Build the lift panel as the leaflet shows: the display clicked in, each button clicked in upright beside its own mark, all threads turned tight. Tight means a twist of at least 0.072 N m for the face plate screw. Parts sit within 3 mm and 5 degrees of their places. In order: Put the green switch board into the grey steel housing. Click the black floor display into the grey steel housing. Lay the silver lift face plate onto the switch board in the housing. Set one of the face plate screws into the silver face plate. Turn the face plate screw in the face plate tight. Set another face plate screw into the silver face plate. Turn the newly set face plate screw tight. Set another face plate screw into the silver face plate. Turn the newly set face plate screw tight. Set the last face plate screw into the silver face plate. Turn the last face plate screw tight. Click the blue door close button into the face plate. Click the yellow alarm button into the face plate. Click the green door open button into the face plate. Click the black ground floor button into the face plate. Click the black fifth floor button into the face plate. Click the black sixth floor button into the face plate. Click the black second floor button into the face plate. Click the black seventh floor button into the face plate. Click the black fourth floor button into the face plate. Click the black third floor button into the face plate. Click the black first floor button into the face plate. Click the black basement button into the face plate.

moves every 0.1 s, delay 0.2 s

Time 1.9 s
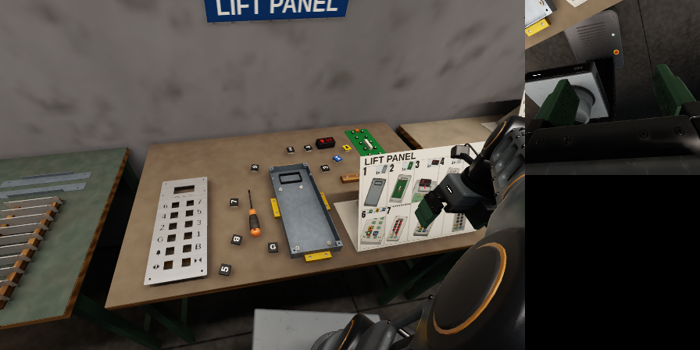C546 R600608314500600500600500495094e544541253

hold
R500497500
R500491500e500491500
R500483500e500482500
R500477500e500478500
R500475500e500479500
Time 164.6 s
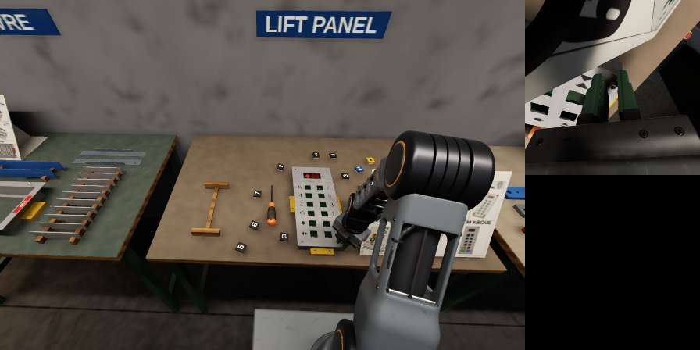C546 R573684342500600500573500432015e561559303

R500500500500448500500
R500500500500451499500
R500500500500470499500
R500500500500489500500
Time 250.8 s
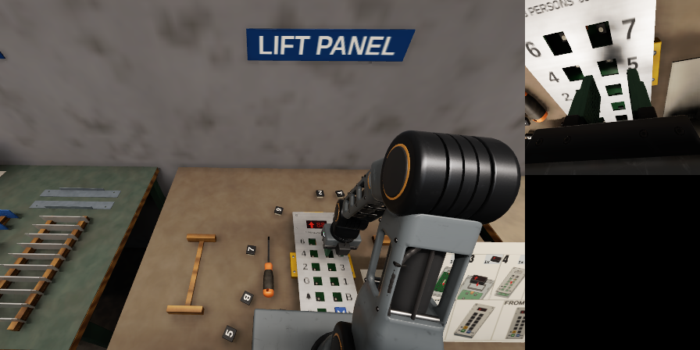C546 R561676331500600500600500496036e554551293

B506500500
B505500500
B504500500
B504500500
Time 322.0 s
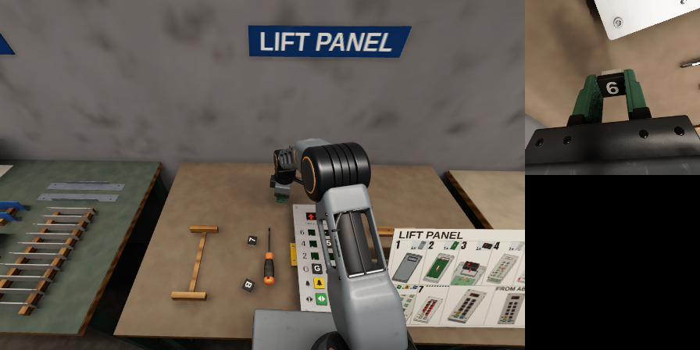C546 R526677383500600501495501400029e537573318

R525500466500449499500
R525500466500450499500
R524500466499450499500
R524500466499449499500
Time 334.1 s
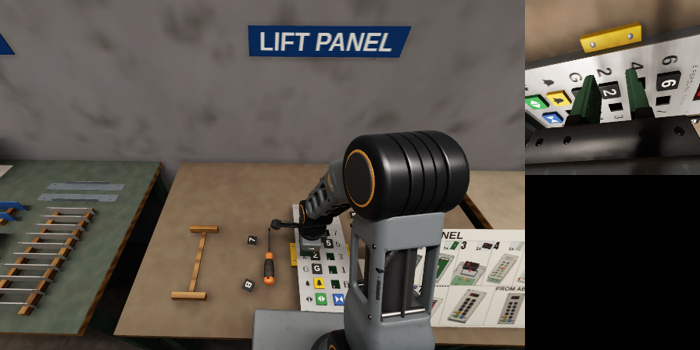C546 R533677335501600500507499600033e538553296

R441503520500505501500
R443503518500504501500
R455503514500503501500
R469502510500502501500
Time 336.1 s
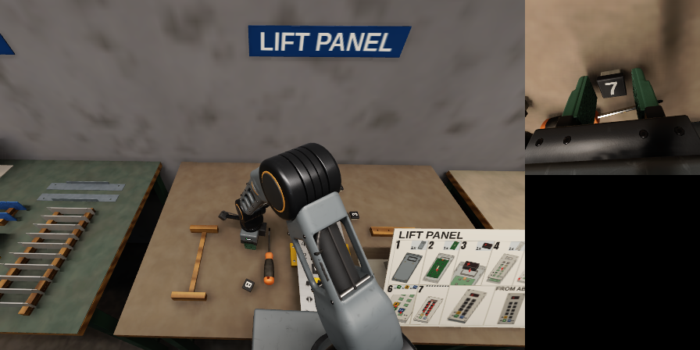C546 R496691348500600500516500599046e518569308

hold
R500500500500500500464
hold
R500494500
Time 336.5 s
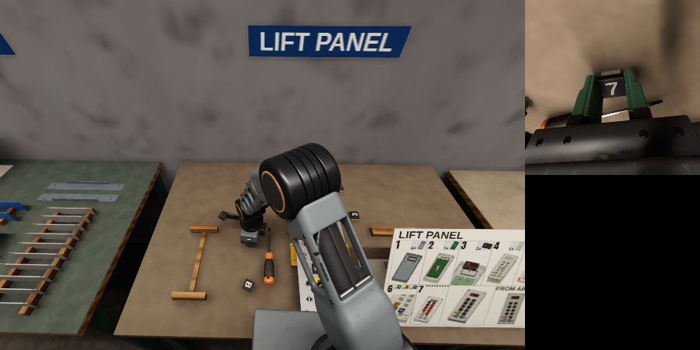C546 R496691348500600500516500599029e518569308

R500483500
R505473500500503500500
R514468501500509500500
R530474502500519500500
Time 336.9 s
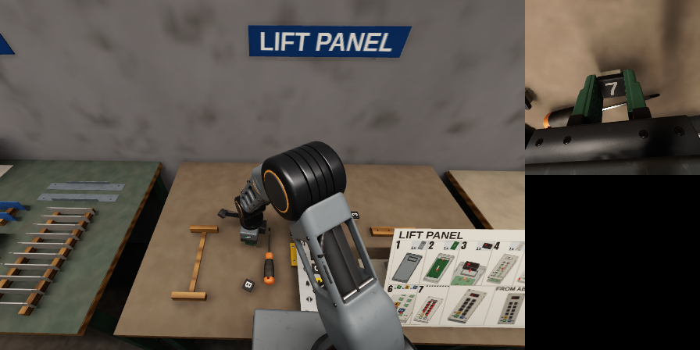C546 R497684348500600500518500598029e520564305

R547486503500530500500
R559495504500538500500
R563499504500540500500
R563500504500540499500
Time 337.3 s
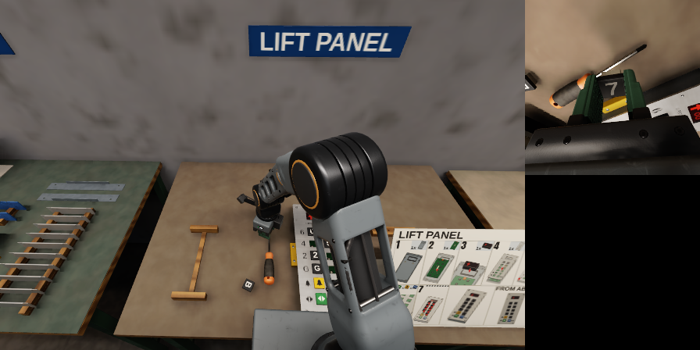C546 R515676349499600500556500583029e531558301

R563500504499541499500
R564501504499541499500
R563501504500540499500
R554500503500535499500
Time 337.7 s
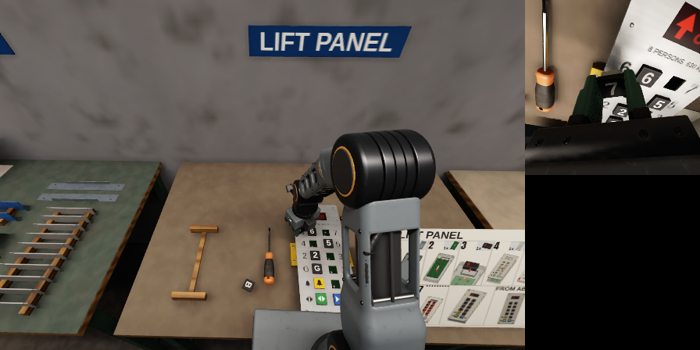C546 R543676350500600500594500535029e545556302

R538500502500524500500
R522501502500514499500
R509501501500506499500
hold
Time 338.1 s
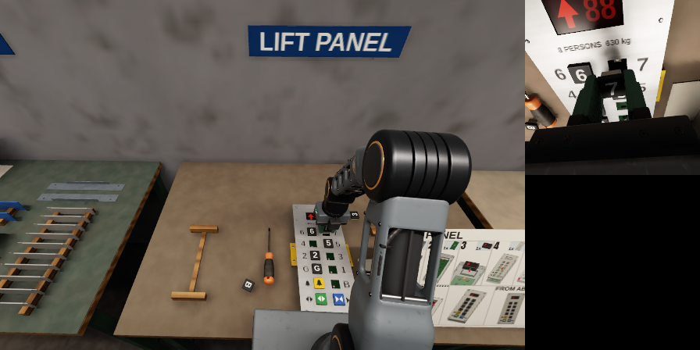C546 R560677351500600500600500497029e553557303

hold
R499505501500499500500
R498511502
R499512501
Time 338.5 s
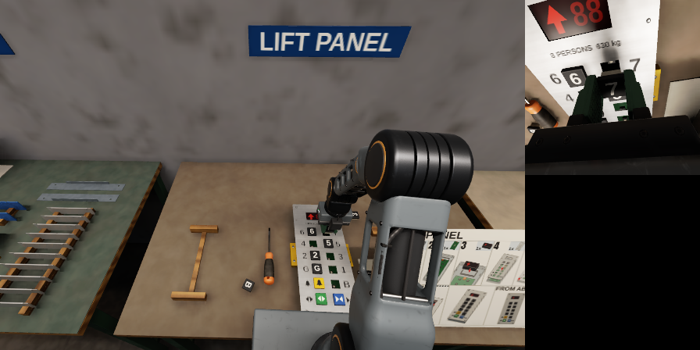C546 R561677351500600500600500496029e553558303

R500511500
R500509500
R500508500
R500506500
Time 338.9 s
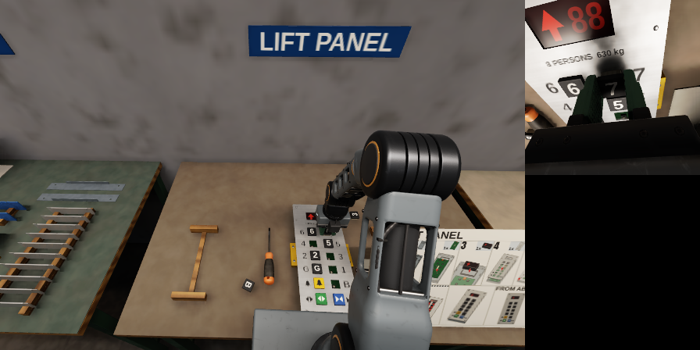C546 R560682352500600500600500496029e554560307

R500505500
R500505500
R500506500
hold
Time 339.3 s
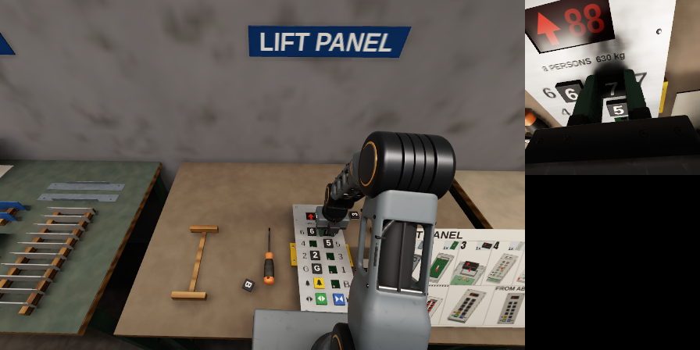C546 R560684352500600500600500496029e554561308

hold
R500502500500500500510
R500500500500500500507
R500499500
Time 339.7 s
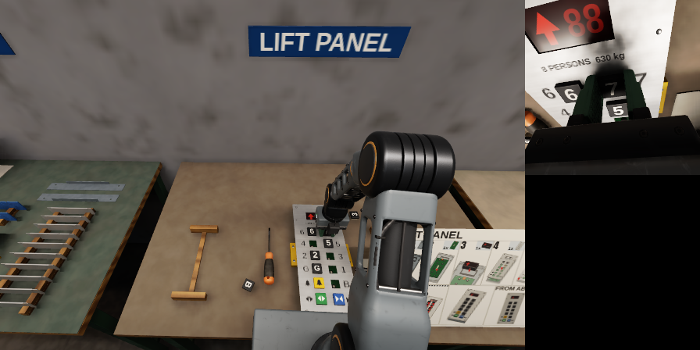C546 R560684352500600500600500496029e554561308

hold
hold
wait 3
R500490500
R500482502500498500500
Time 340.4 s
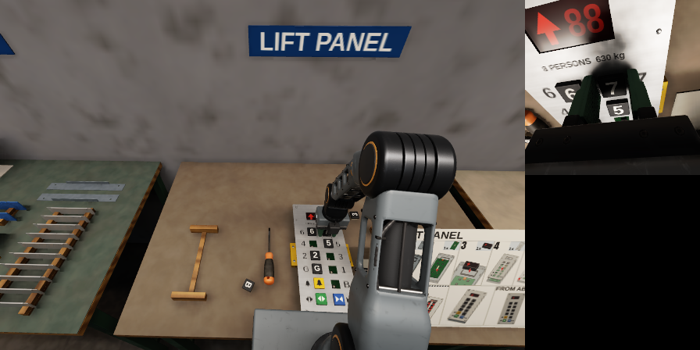C546 R560684352500600500600500496036e554561308

R504482510500491500500
R510489521500482500510
R517496537500469500500
R522500549500459500500
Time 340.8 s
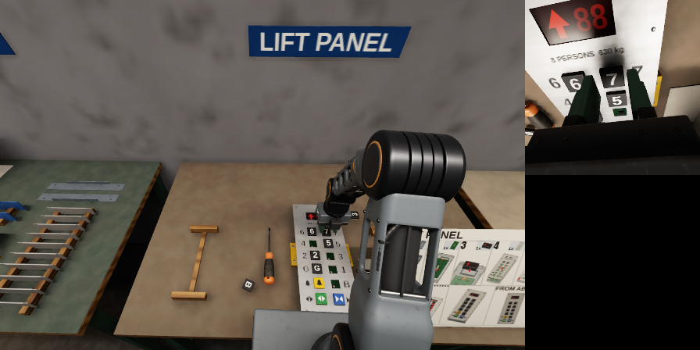C546 R562677355500600500600500506036e554559306

R525502554500455500500
R526503555500453499500
R526503555500452499500
R525502554500454500500
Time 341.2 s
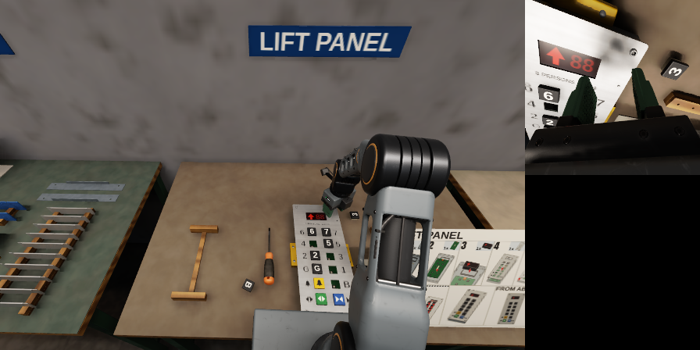C546 R572677376500600500578500563046e559571316

R523502551501457500500
R521502547501460500500
R517502537501468500500
R512502527501477500500
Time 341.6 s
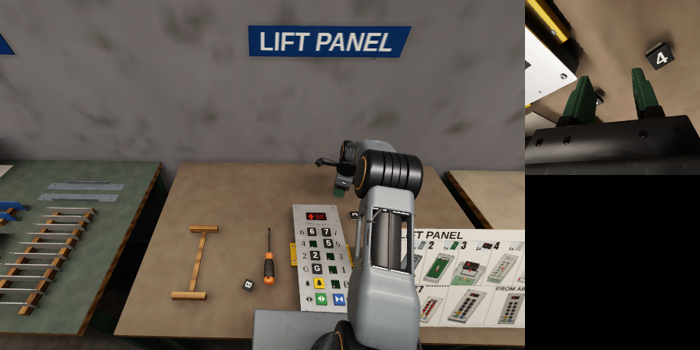C546 R582678398500600499522501598046e564591327

R507501516501487499500
R503500507501495499500
hold
R500500500500500500500
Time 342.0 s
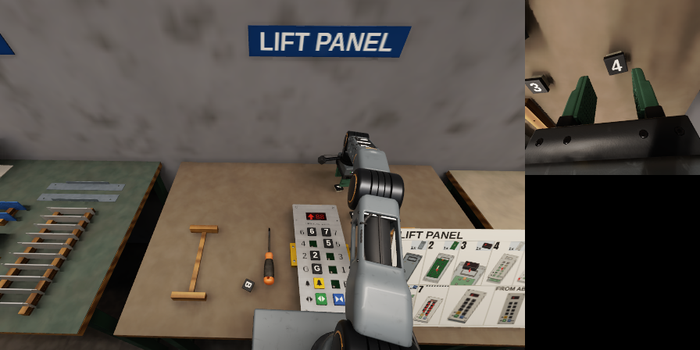C546 R587679408500600500492500600046e566603330

hold
R500501500
R500508500500498500500
R499520501500495500500
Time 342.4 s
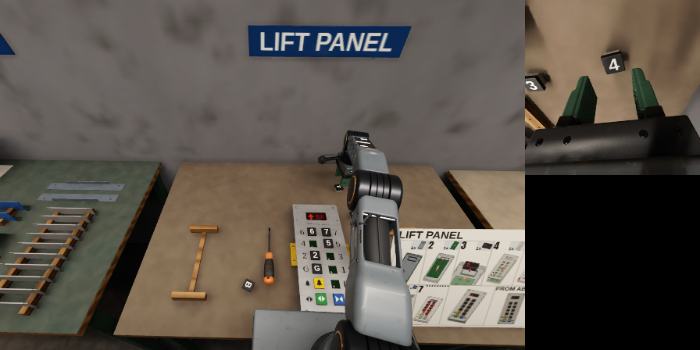C546 R587679409500600500491500600046e566603330

R499525501500494500500
R500522501
R500516500501499500500
R500510500
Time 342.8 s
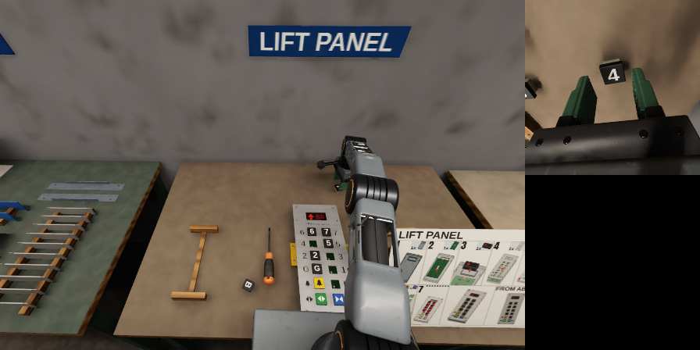C546 R587687409500600500485500599046e566610331

R500505500
hold
hold
R500500500500500500460
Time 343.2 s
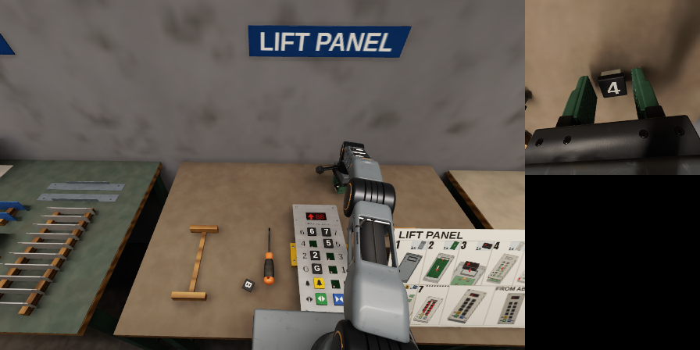C546 R587691409500600501485500599046e566612332

R500500500500499500460
R500500500500499500460
R500500500500500500460
R500500500500501500467
hold
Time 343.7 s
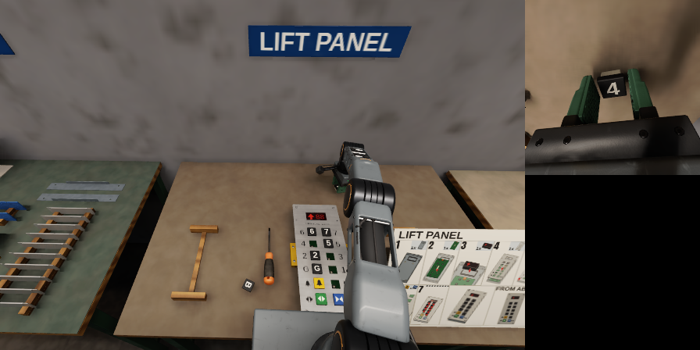C546 R587691409500600501484500599030e566612332

hold
R500493500
R500482500
R497472495500503500500
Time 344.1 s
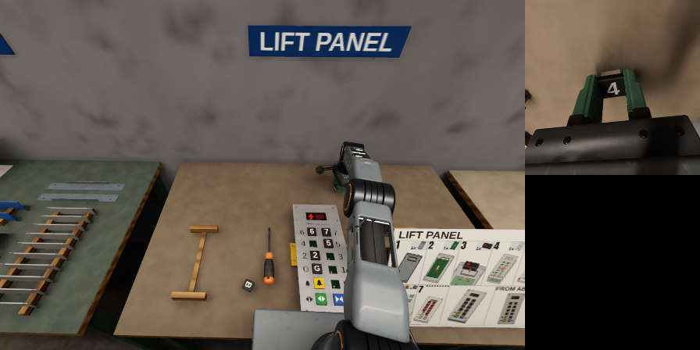C546 R587691409500600500485500599029e566611332

R493468487499509500500
R486474475499518501500
R479487463500528501500
R473495454500534500500
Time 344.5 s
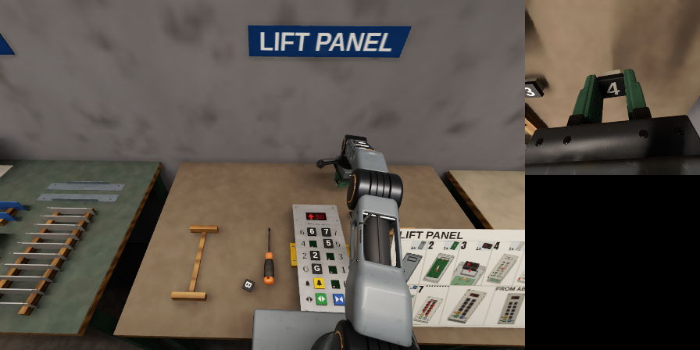C546 R585679405500600500494500600029e564594328

R470498449499538500500
R469500446499540500500
R468501445499541501500
R468501444499542501500
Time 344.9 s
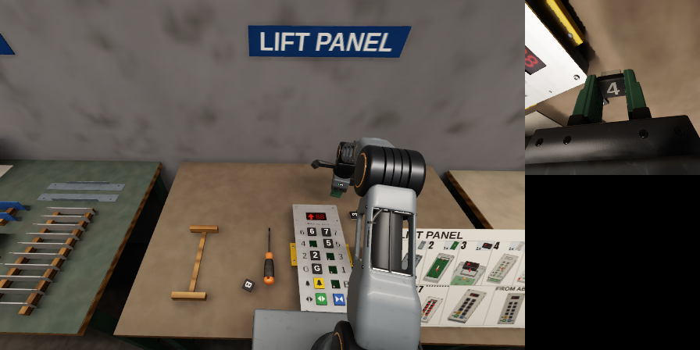C546 R573677385500600501545499589029e558572317

R468501444499542500500
R468501445499542500500
R469500446500541501500
R473500452500536501500
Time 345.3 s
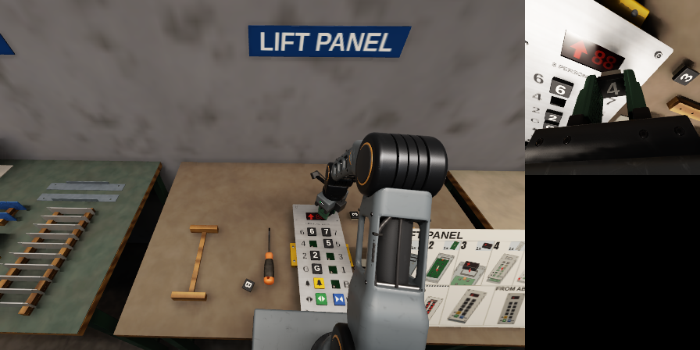C546 R559677361501600500589499545029e551559306

R480501465499527501500
R488501479499516500500
R495500492499507500500
R498500498
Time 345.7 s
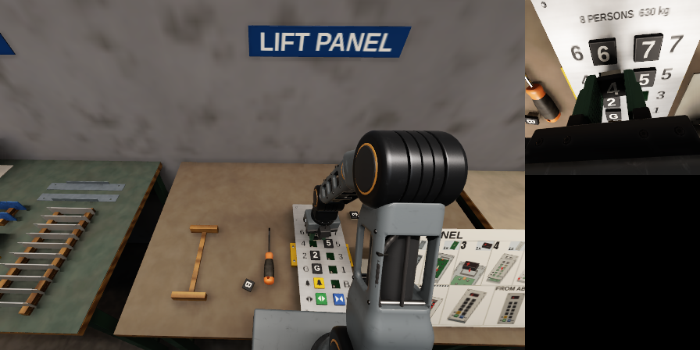C546 R548677343500600500600500499029e547554298

hold
hold
R501506501
R501511501
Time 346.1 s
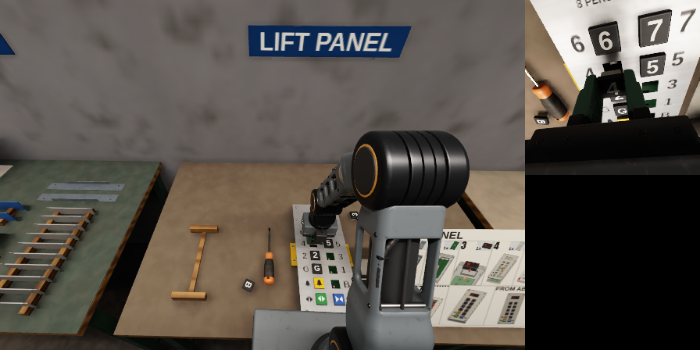C546 R547677341500600499600500496029e547554298

R501512501501499500500
R500510500
R500509500500500500500
R500508501
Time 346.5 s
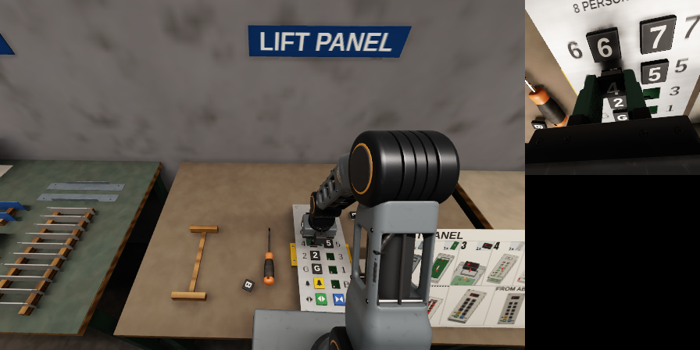C546 R548681341500600500600500496029e547556302

R500506500
R500504500
R500505501
R500506501
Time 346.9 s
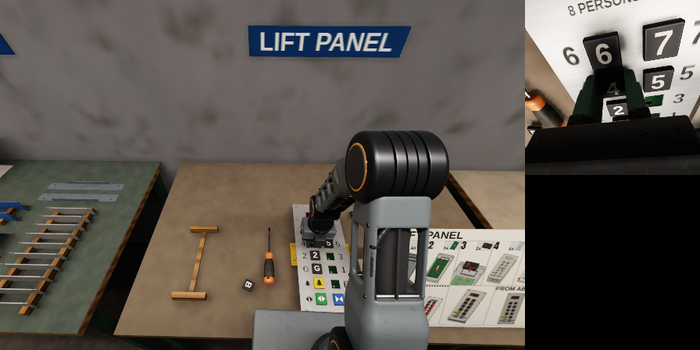C546 R548684341501600499600499496029e547557304

hold
hold
R500503501501500501510
R500501501501500501507
R500500501
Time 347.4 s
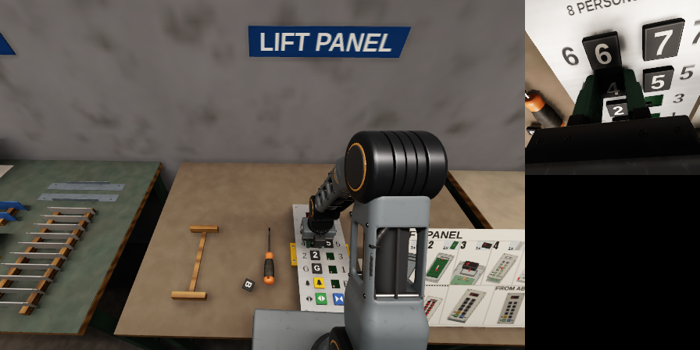C546 R548684341501600499600499496029e547558304

hold
hold
R500500499500500500500
hold
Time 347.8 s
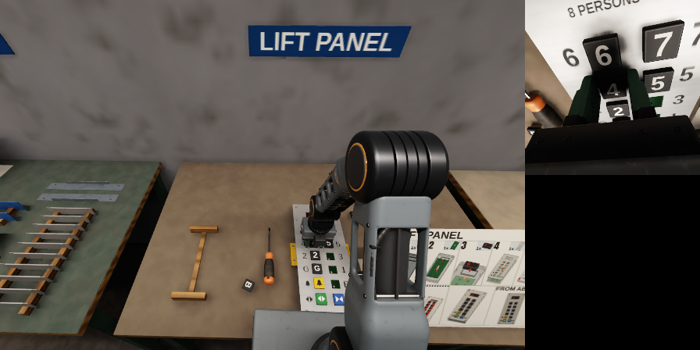C546 R548684341500600500600500496036e547557304

hold
R500489500
R502480502500498500500
R512483508500488500500
R524491517500476500510
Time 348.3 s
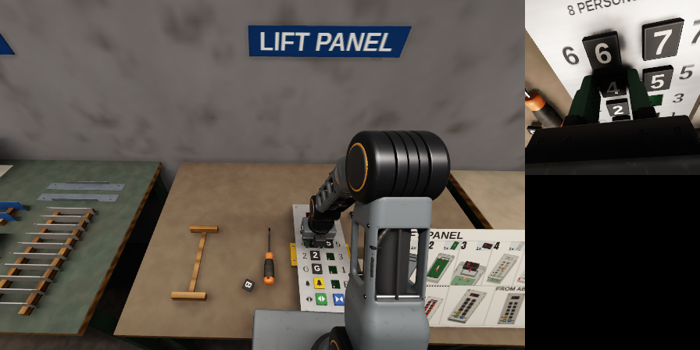C546 R548681341500600500600500497036e547555300

R538498528500462500500
R548501535500452500500
R552503537500448499500
R554503538500446499500
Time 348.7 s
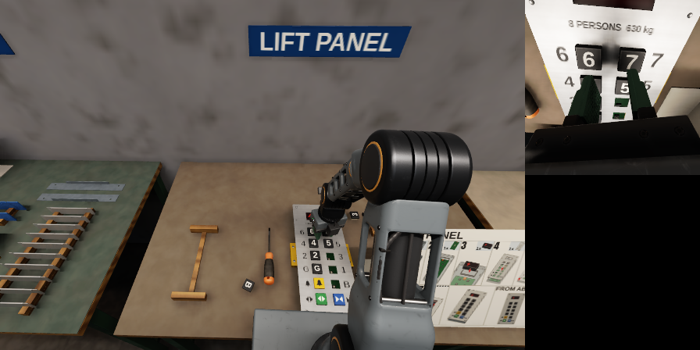C546 R560677350500600500592500539039e555558304

R553503538500447499500
R550503536500450499500
R537502527500462499500
R524501517501475499500
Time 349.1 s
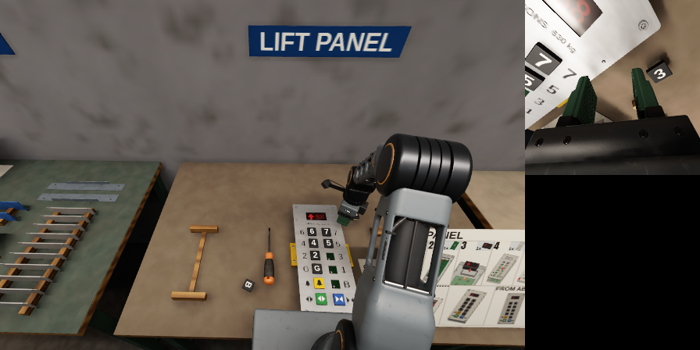C546 R584679367500600500536500593046e566568312

R512501508501487500500
R504500503
hold
hold
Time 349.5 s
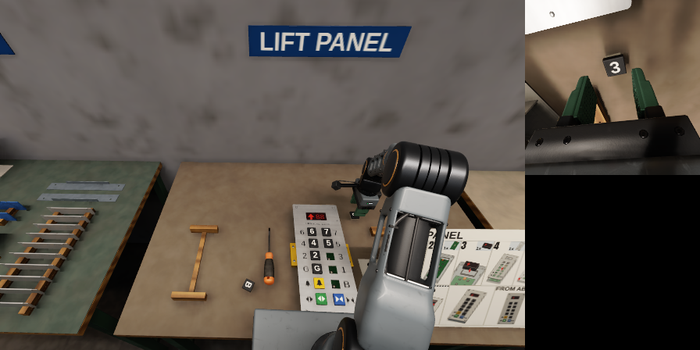C546 R593679373499600500504500600046e569572314

hold
hold
R500512501500499499500
R501524502500497499500
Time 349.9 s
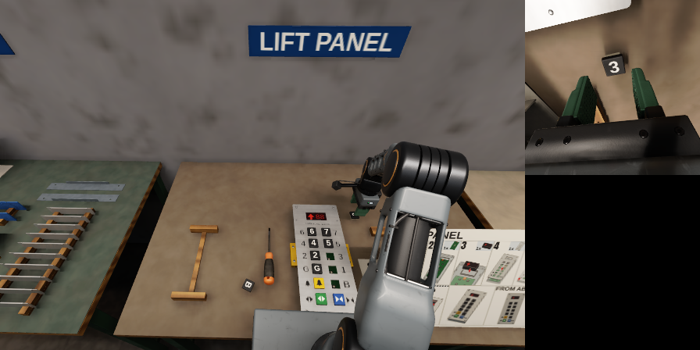C546 R593679373500600500504500600046e569572314

R501525502
R501519500500499500500
R500512499
R500508500
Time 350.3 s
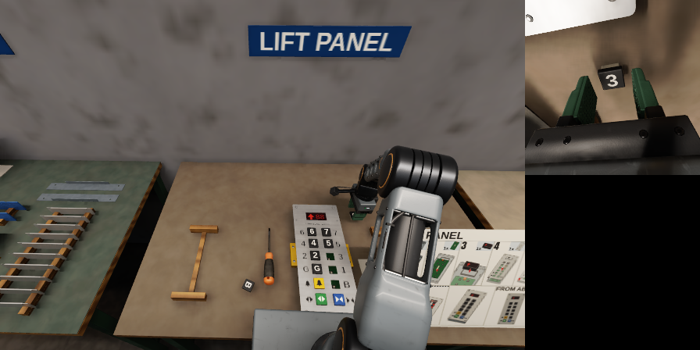C546 R593689374501600500501500600046e571578318

R500504501
hold
hold
R500500500500500500460
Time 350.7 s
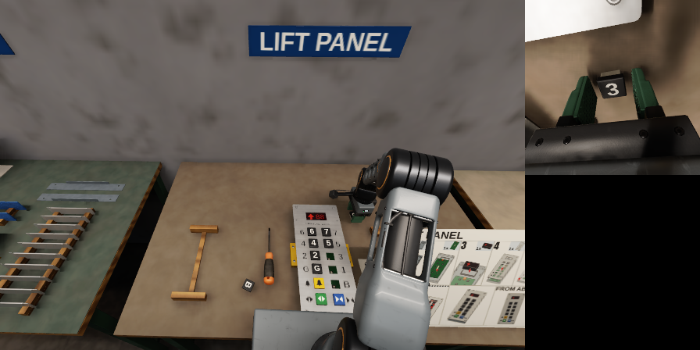C546 R593691374501600500501500600046e571579319

R500500500500500500460
R500500500500500500460
R500500500500500500460
R500500500500500500465
hold
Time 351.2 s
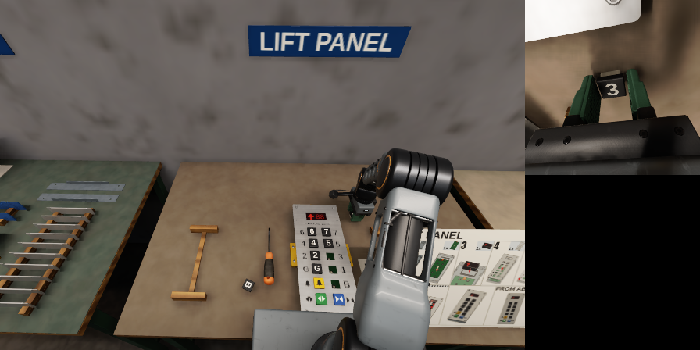C546 R593691374501600500501500600030e571579319

R500498500
R500490500
R500480499500501500500
R496472494500505500500
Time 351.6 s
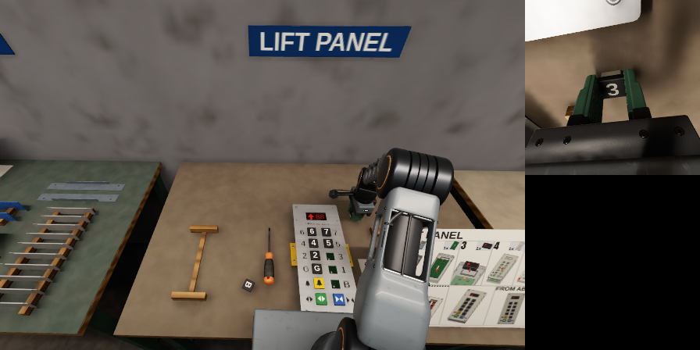C546 R593689374501600500501500600029e571578318

R491469487500512500500
R482478476500525500500
R473490465500536501500
R468497459500543501500
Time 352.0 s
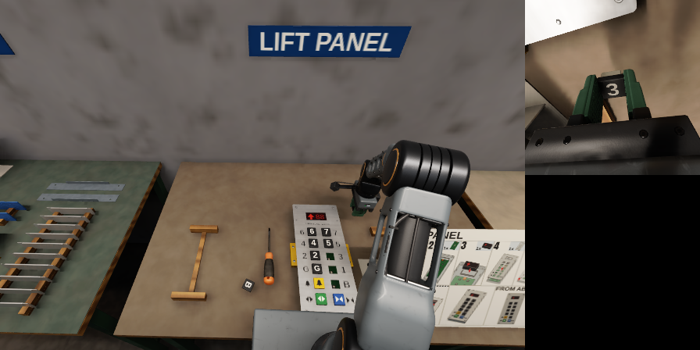C546 R589678368501600501522499598029e567568311

R466499456499547501500
R466500455499547501500
R466501455500547501500
R467501456500546500500
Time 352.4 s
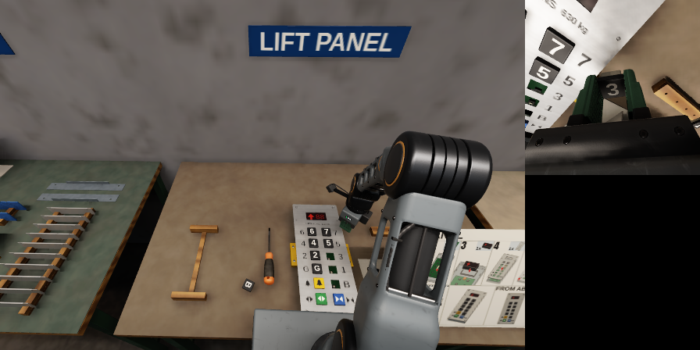C546 R574677349500600500579500562029e560557302

R469500459499544500500
R477500469499533501500
R485501480500521501500
R493501491500510501500
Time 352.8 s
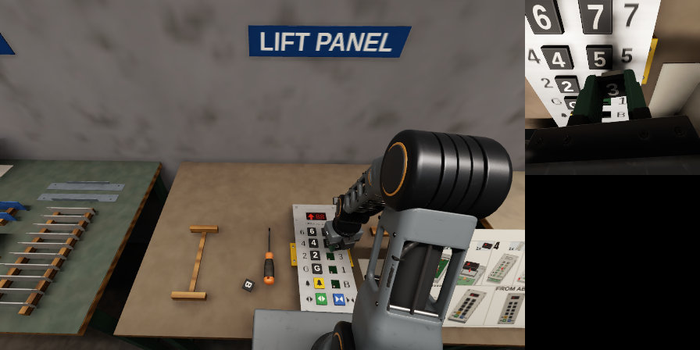C546 R561677332501600500600499505029e554551294

hold
hold
hold
R501505501
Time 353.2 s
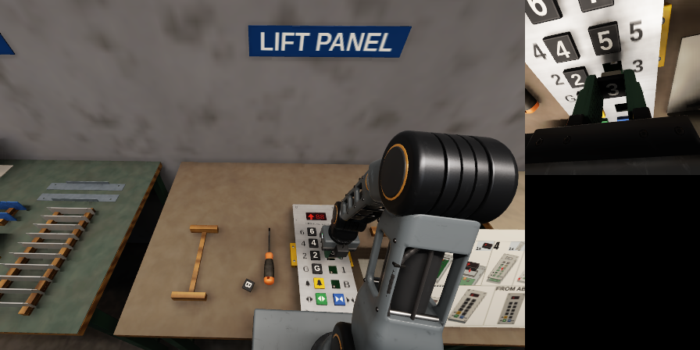C546 R559677330500600500600500496029e553551293

R501510501
R501512501
R500510501
R500509500
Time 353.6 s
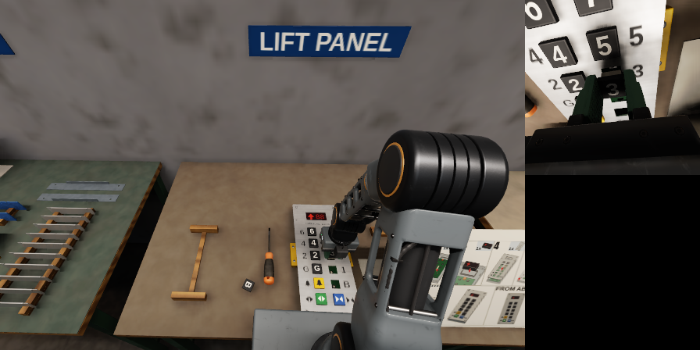C546 R560680330500600500600500496029e554553296

R500508500
R500506500
R500504500
R500505500
